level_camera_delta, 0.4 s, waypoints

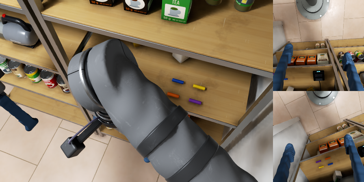R -51 515 172, 0 100 0, -83 0 56, 124. L -333 532 252, 0 100 0, -83 0 55, 124. Camera 1722, -4 87 49, 100 4 0

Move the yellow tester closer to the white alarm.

L503502508496499495500
